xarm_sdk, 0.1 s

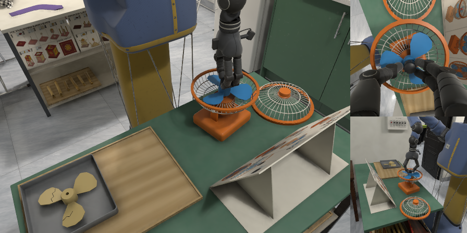R 569 18 203, 0 1 -100, 97 -25 0, 28, tips 0 -26 176, 15 24 178, -15 26 178. Camera 1140 -468 755, -64 32 -70, 50 87 -5
arm.set_servo_cartesian([569.5, 18.0, 203.1, 179.9, -0.4, 75.8])
arm.set_gripper_position(157)
arm.move_thumb(0.0, -25.7, 176.5)
arm.move_index(15.2, 24.3, 178.1)
arm.move_middle(-15.2, 25.5, 177.7)

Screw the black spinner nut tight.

arm.set_servo_cartesian([569.6, 17.8, 203.1, 179.9, -0.5, 75.2])
arm.set_gripper_position(113)
arm.move_thumb(0.0, -20.9, 176.5)
arm.move_index(15.2, 19.4, 178.1)
arm.move_middle(-15.2, 21.6, 177.7)
